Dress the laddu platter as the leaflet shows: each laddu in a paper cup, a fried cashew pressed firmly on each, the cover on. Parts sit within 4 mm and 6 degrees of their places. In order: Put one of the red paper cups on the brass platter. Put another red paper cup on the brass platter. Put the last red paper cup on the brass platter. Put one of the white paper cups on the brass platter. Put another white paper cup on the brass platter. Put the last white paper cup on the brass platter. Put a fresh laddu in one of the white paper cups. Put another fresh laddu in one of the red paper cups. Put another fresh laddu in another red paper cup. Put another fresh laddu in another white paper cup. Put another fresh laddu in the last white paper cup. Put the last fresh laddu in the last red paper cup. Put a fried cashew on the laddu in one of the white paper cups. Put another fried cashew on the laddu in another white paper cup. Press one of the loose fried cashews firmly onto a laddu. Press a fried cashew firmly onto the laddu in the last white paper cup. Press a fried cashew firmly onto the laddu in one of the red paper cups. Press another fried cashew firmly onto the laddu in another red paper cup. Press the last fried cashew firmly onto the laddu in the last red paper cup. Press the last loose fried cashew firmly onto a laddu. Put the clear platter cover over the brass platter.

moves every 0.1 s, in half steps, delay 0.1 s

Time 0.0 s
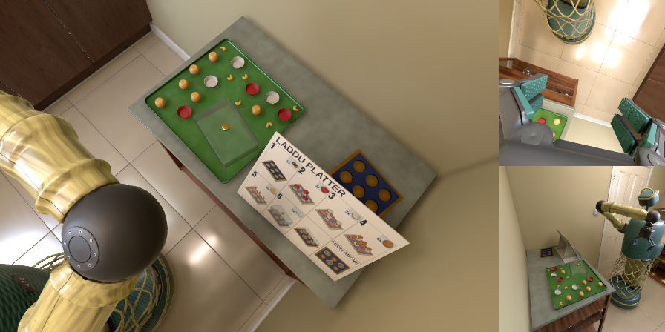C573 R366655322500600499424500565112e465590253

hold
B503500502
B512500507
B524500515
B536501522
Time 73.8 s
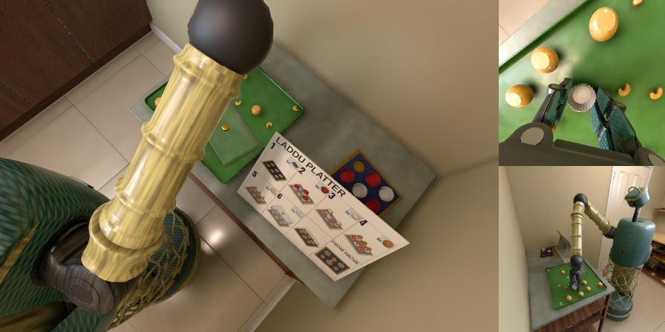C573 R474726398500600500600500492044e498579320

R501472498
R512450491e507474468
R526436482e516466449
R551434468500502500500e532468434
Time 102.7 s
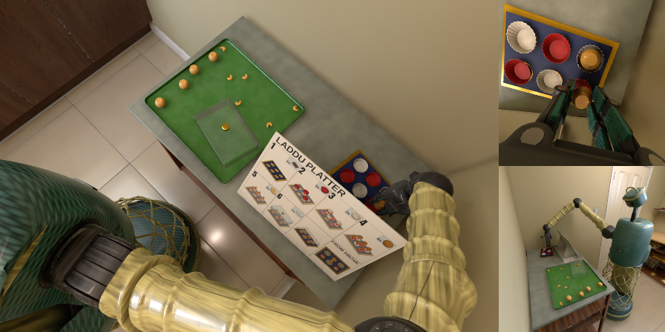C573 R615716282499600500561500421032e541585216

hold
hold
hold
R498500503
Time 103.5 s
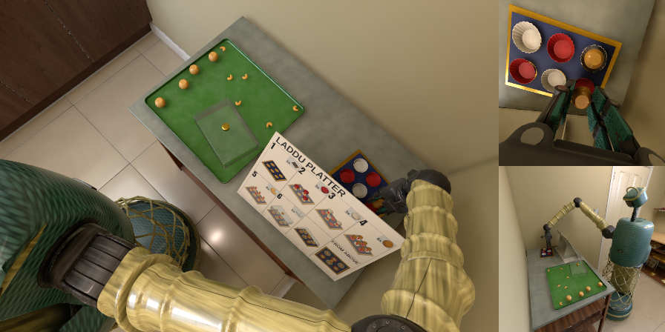C573 R614715283500600500561500421032e540585217

hold
R504514498
R505526496
R504540495
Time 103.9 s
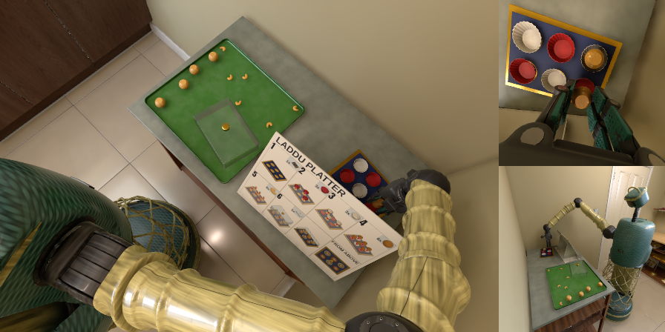C573 R614715283500600500561500421032e542587217

R505544496
R501534498
R496520502
R493512502501500498500
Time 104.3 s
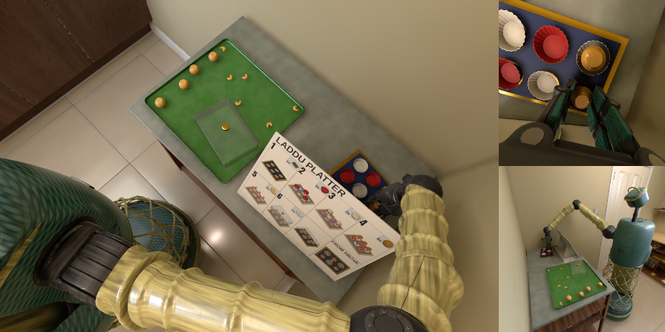C573 R615724282499600500561500421032e545592217

R493512502
hold
hold
R496512502502502501510
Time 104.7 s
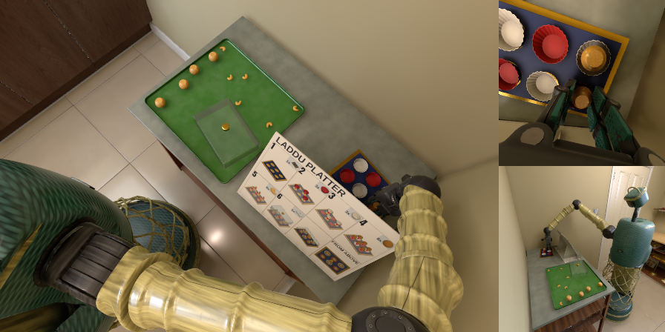C573 R615724282500600500561500421032e545592217

R497512500502502501509
hold
hold
R500502500
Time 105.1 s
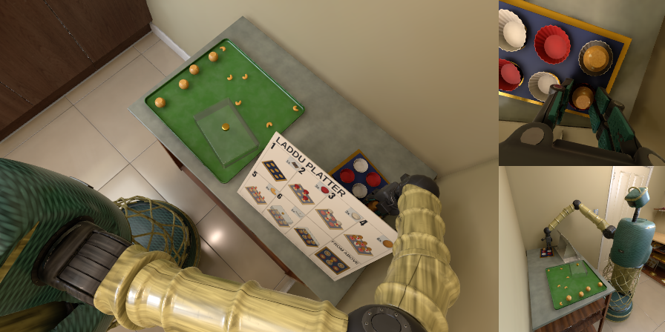C573 R614725282500600500561500421041e545593217

R498488499
R495464504500500500507
R486436512e476460502
R467424530500498500500
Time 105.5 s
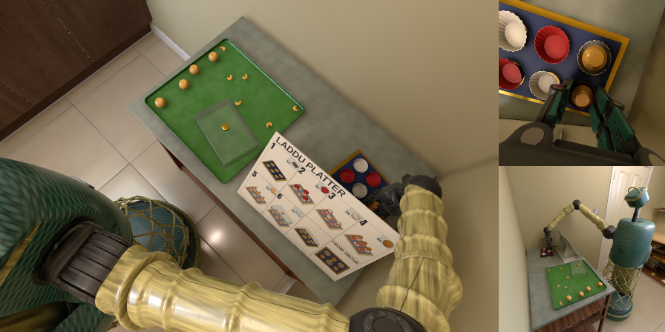C573 R614722282500600501561501421043e544591216

R443432552498496499500
R423448572498492499500
R416462582498484499500
R412476584500478500500e498490533
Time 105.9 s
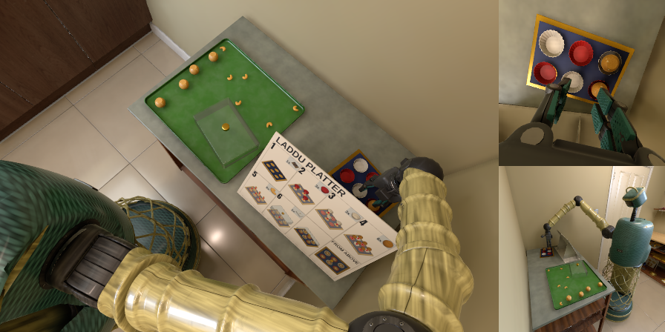C573 R603709294500600500564500423048e535577222

R414486585500472500500e504500531
R416494585500468500500e510508530
R422500581500468503500e514514531
R426502579500468503500
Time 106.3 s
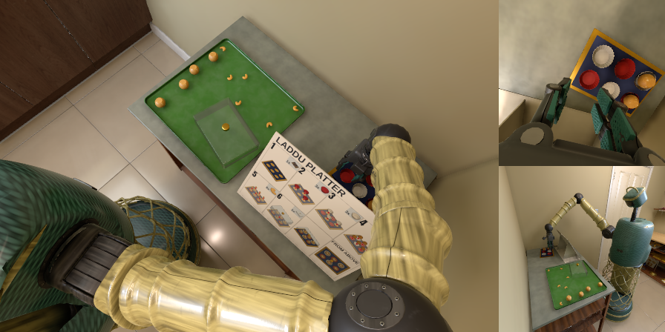C573 R587706309501600499577499436048e533573229

R431506576502468501500
R435510574503468502500
R431508576503468502500e501502546
R422500581502468501500e495498556
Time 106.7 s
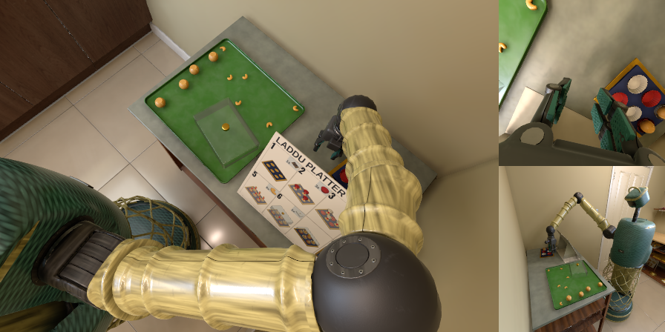C573 R570706327500600499590499457048e534574239

R415494584500468500500e494498558
R413496582500466500500e497502558
R418498583502466501500e496504559
R424500581502468501500
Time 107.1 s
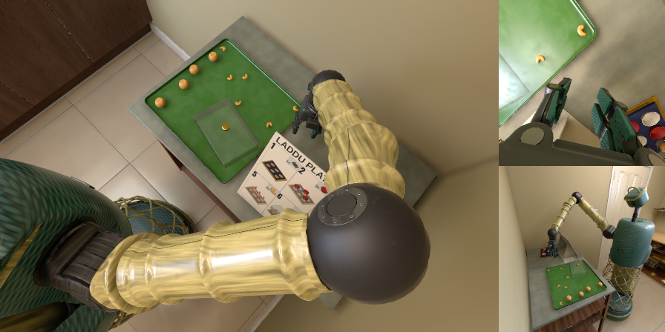C573 R553706344500600499598499480048e532573252

R427502578502468501500
R423500580502468501500
R419498582502468501500e485508566
R419498582502468501500e480506570
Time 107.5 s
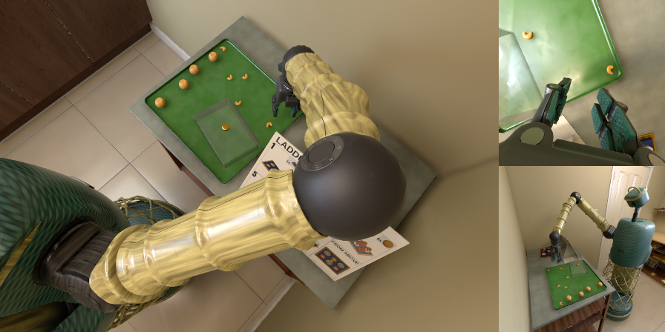C573 R534706363500600499600500507048e529574271

R422498581502468501500
R422498581503468500500
R422500581503468500500
R422498581502468501500e473516572
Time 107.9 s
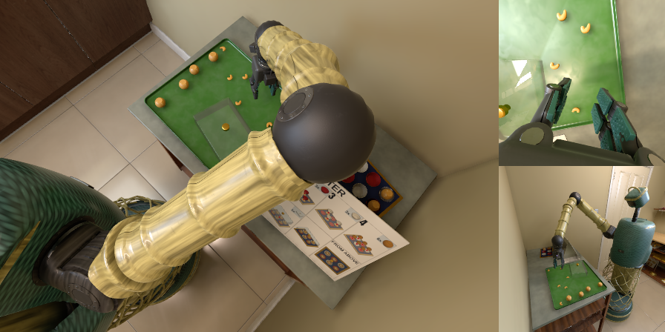C573 R519706379500600500596500528048e525575282

R422498581500468500500
R422500581500468500500
R421502578502468501500
R421504578502470501500e467524570
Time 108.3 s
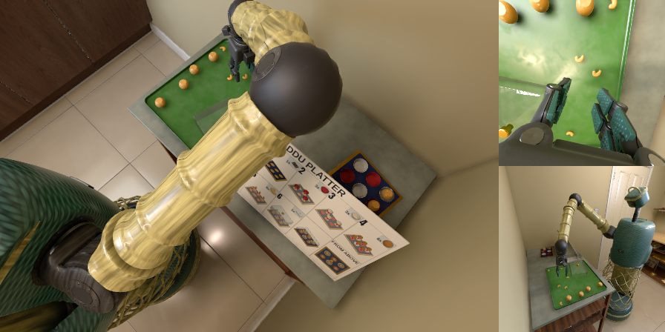C573 R502706396500600499587500550048e518579299

R423506580502472501500e460524573
R422512581502478501500
R424520578503486500500
R436530565
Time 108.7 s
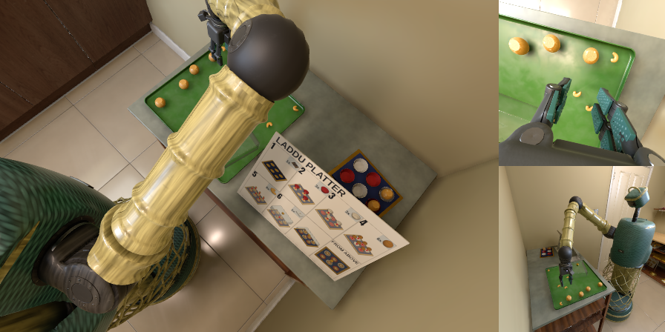C573 R485707413500600499575501567048e510585315

R455540546
R476540525
R494530508
R500520500e497506508
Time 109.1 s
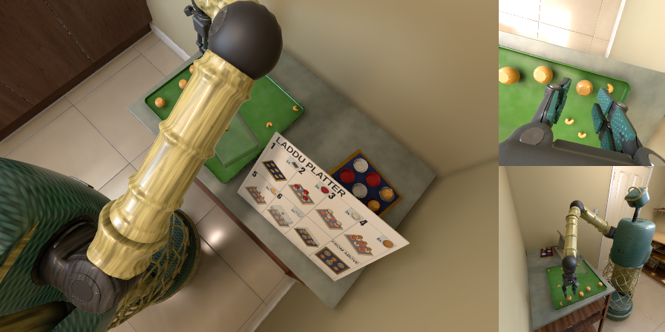C573 R474715424500600500573500569048e503592326

R500510500500500500500e496502505
R500504500e499502502
hold
R501500498
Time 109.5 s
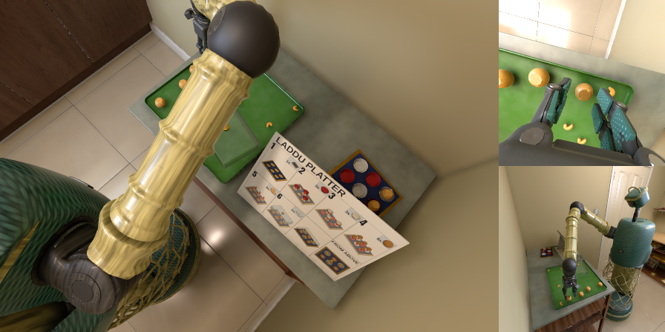C573 R474718424500600500573500569048e503593328

hold
hold
hold
hold
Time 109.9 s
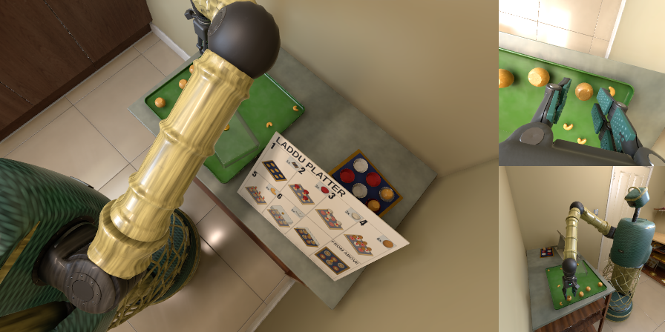C573 R474718424500600500573500569048e503593327

R501500498
R501500498
R501500498
hold
hold
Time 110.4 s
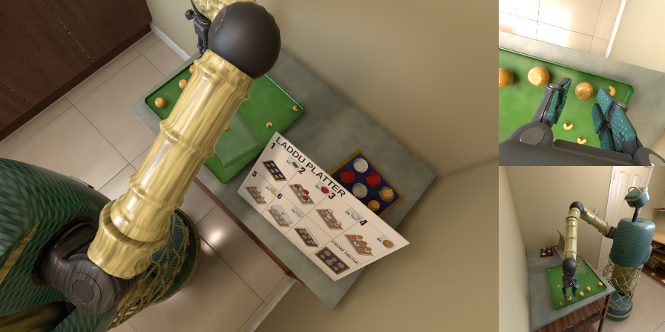C573 R475718424500600500573500569048e503593327

R502506504
R504516505
R504526505
R502528501
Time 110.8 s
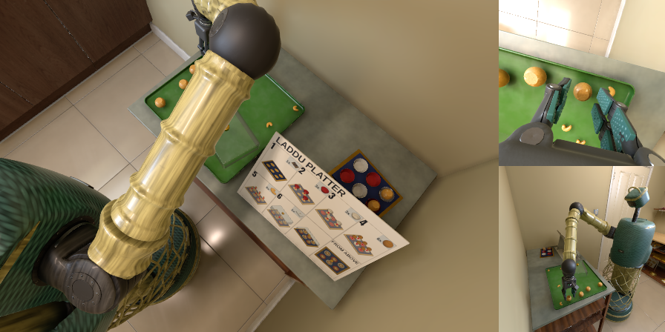C573 R475720424500600500573500569048e503595328

R500524500
R500516500
R500512500
R498508499
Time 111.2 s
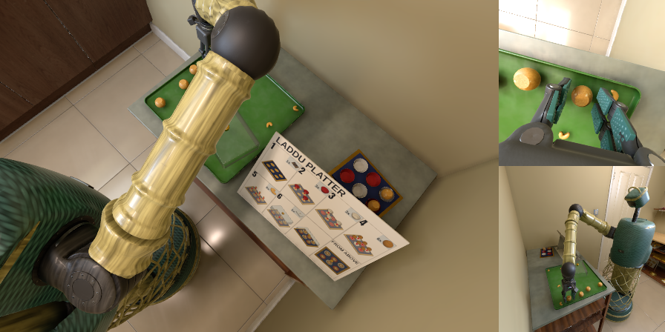C573 R476725425500600500573500569048e504598330

hold
hold
hold
R500500500500500500480
hold
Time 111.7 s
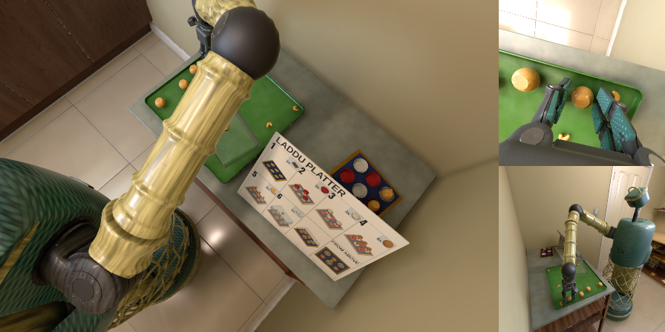C573 R476726424500600500573500569048e504598330

hold
hold
hold
hold
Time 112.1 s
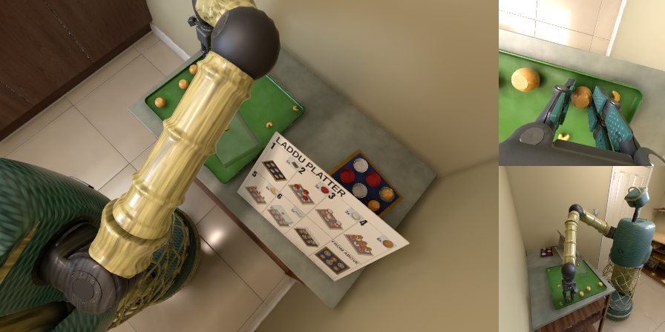C573 R476726424500600500573500569033e504598330

R500492500
R500480500
R505458494e500474483
R516436485e508460466
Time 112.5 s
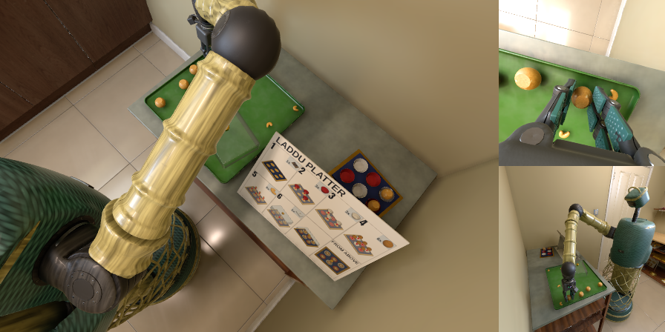C573 R476723424500600500573500569032e504597329

R536426469e524454448
R557436450500504500500e538458433
R572454437499512502500e545464426
R578470433499520502500e544470428
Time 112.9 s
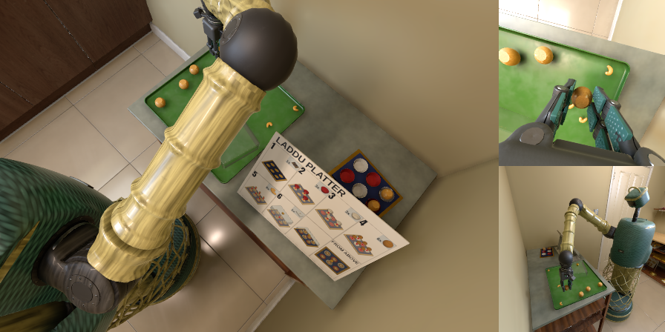C573 R485709416500600501574499567032e508588319

R582480431498526499500e540472430
R583488430498530499500e536476432
R584494428497532500500e532480434
R584498428499534502500e531482436
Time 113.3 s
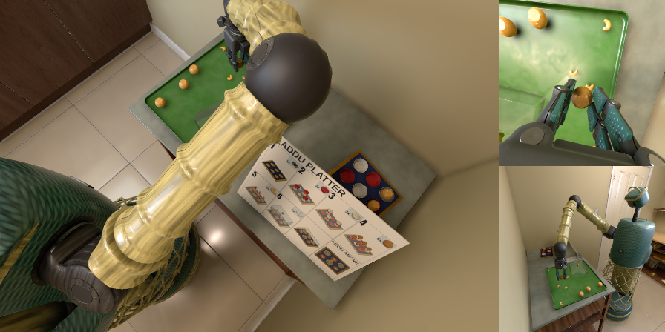C573 R503706401500600501586500551032e518582303

R583500430500534500500
R584500428498534499500
R585500426498534499500
R584500428498534499500e522488437
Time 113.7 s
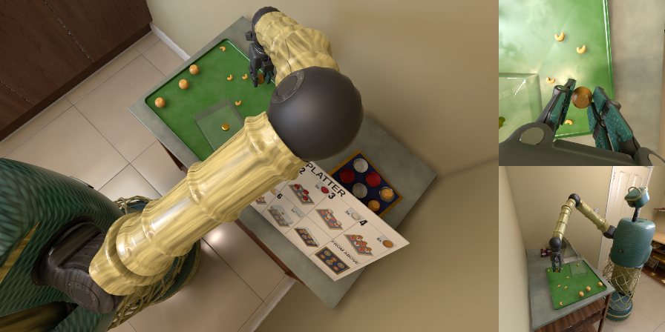C573 R521706386499600501596500527032e525579289

R584500428498534499500e517488440
R583498430498534499500e518492439
R581498428500534500500e518496439
R583500430500534500500e516496442
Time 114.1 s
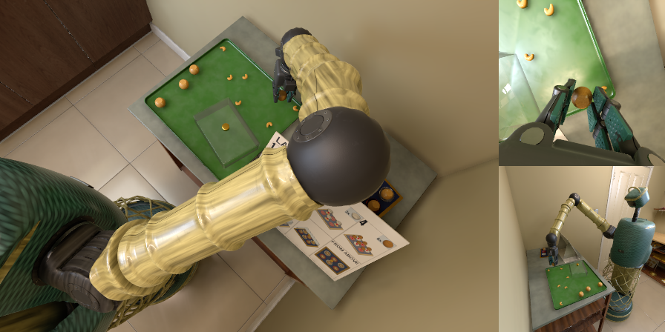C573 R539706370500600501600500502032e530577274

R584500428498534499500
R584498428498534499500
R584498428498534499500
R584500428498534499500e512502451
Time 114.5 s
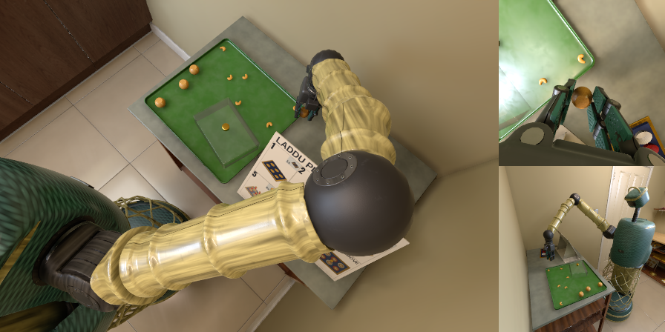C573 R558706355499600501597501477032e534577261

R583500430498534499500e508500456
R583498430498534499500e508504456
R583498430498534499500e510506457
R583498430500534500500e510508460
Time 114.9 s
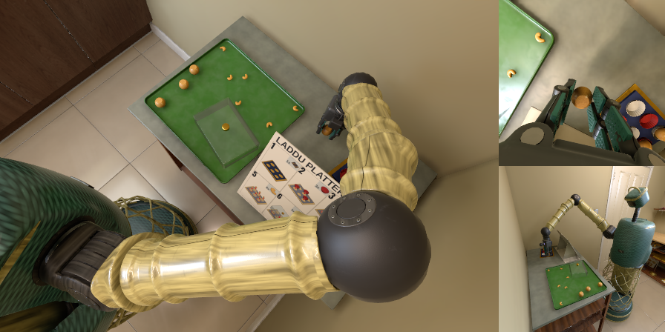C573 R576706339500600500588501453032e537578249

R583500430500534500500e509508464
R583500430498534499500
R581502428498532499500
R584504428498530499500
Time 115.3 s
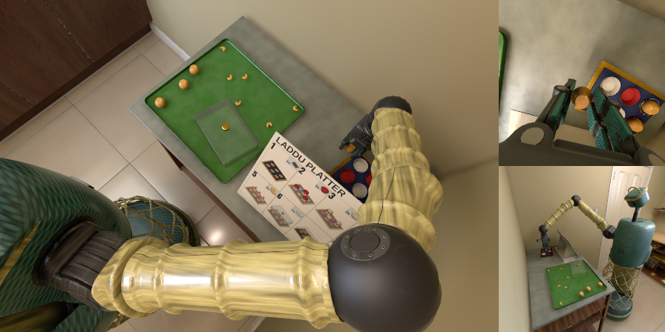C573 R596706322499600501571501430032e540582238

R583508430498524499500e513520472
R582512431498516499500e516524475
R569518442498510499500e518528479
R550528457e518530486
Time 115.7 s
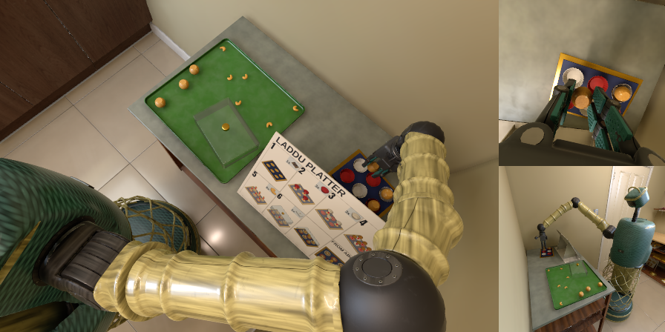C573 R612708309499600500562501421032e543586233

R528530476e514524495
R509526492e507514500
R500514500
R493506502
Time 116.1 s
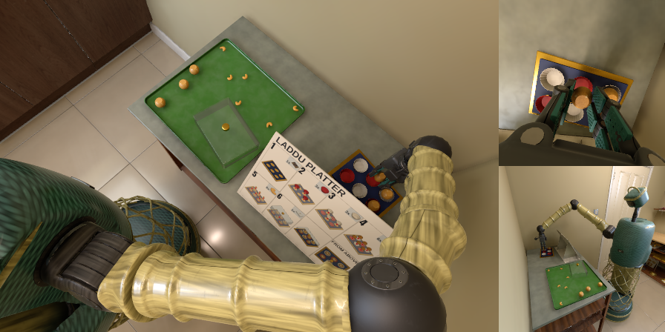C573 R618715304499600500561500421032e546591232

R493500502
hold
hold
R493496502
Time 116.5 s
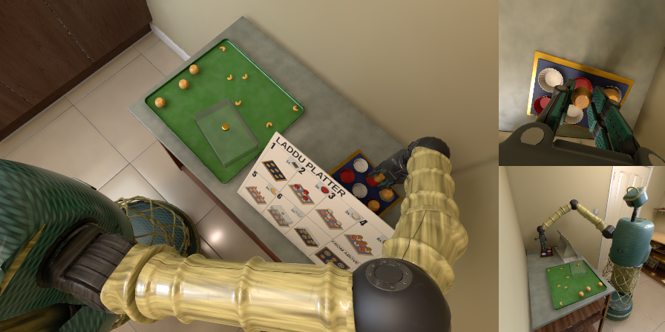C573 R618716304499600500561500421032e546591232

hold
R496498502
R493498502
hold
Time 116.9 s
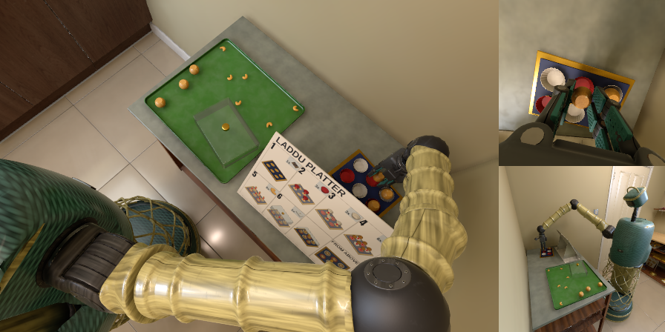C573 R617715305500600500561500421032e546590232

hold
hold
hold
R501514498
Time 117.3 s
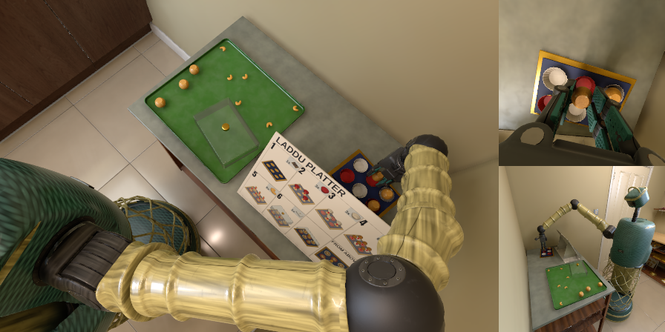C573 R616715305500600500561500421032e546591232

R504526498
R503536500
R500538500501500498500
R497532500
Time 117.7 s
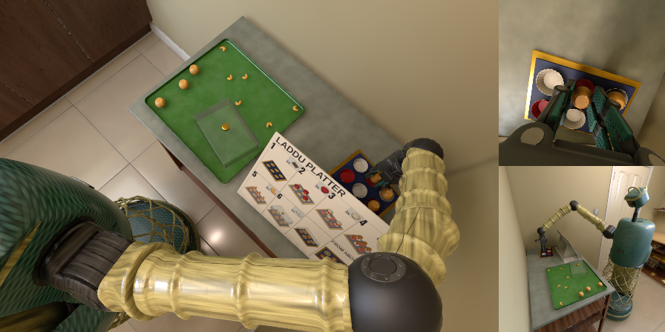C573 R617721305499600500561500421032e548594233

R496520499
R496510502
R496510502
R496508502
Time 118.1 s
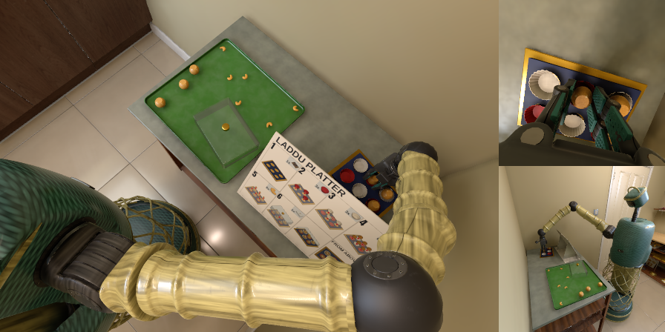C573 R617725304500600500561500421032e549596234

hold
hold
hold
R500508500502500501510
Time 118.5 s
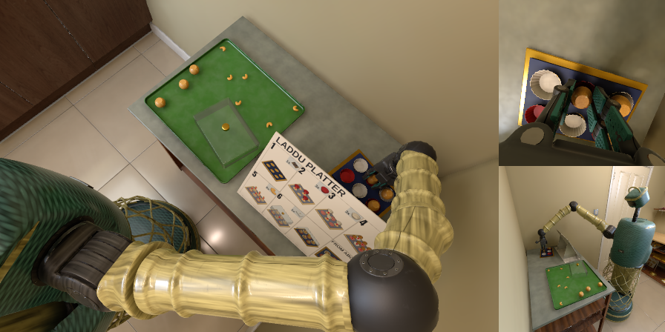C573 R617725305500600500561500421032e549597234

R500508500500500500508
R498508499500500500500
R498506499
R498504499
